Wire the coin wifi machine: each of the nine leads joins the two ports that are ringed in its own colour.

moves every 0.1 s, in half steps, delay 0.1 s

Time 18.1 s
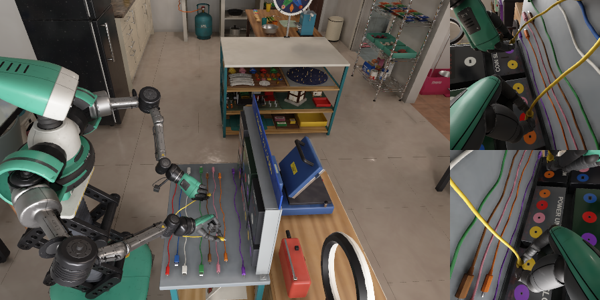C538 R495743432574564479527500596001t515536624i516559626m507545563r490543556l478542551e403672364 L479739477572564528464500593001t515465624i516442626m506455563r490457556l478458551e415669559

R536500505500464500500 L529496450500538500500e511486480
R537502504500464500500 L543498459498536499500e512488477
R537506502500468500500t502513496i502486495m500500499 L552504475497532501500e509492478
R538504500500474500500t501509497i501490497 L557504487500526500500
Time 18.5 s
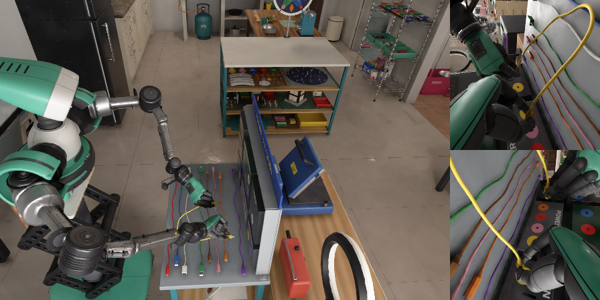C538 R503743434577564498502500600001t515536624i516559626m507545563r490543556l478542551e408667369 L488739467576564508489500599001t515465624i516442626m506455563r490457556l478458551e417666554

R537504502500484500500 L550506495500514500500
R535504501 L539506498
R521502500 L521502500t502484495i503517494
R506500502 L506500500t501490497i502511496l500500499
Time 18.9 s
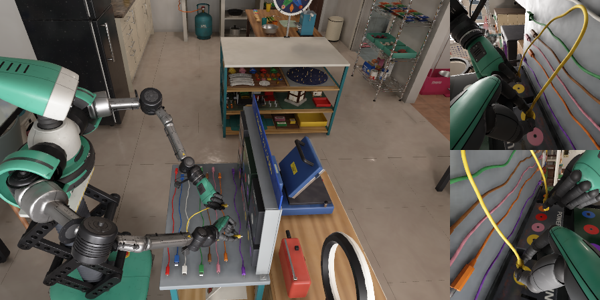C538 R510744434577564504495500600002t515535624i516559626m507545562r490543556l478542551e413667375 L496741466577564503496500600001t515465624i516442626m506455563r490457556l478458551e419666550

Lt501491497i502509497
hold
R500500500 Ll501500500
hold
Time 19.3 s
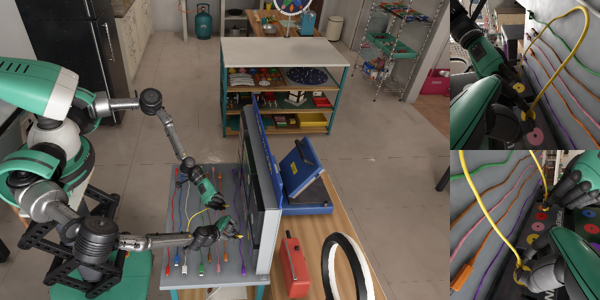C538 R510744434577564504495500600002t515535624i516559626m507545562r490543556l478542551e413667375 L496741466577564503495500600002t515465624i516441626m506455563r490457556l478458550e419666550

R504500501
R511500506501498503500 L500498500500502500500
R517502506
R515500505
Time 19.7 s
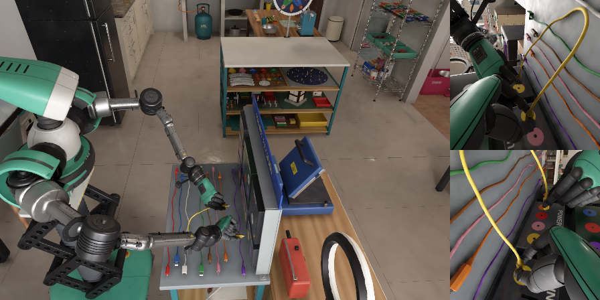C538 R512744435576565505494499600002t515535624i516559626m507545562r490543556l478542551e415668378 L496740466577564503496500600002t515465624i516441626m506455563r490457556l478458550e419666550

R512500502
R510498501
R508498501
R506498500
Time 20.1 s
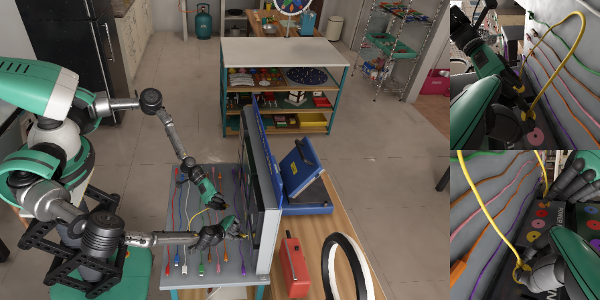C538 R515744435576565505494499600002t515535624i516559626m507545562r490543556l478542551e416668380 L496740466577564503496500600002t515465624i516441626m506455563r490457556l478458550e419666550

R506500500
R509500499
R509498499t501511497
R506498500t501513496i502487496
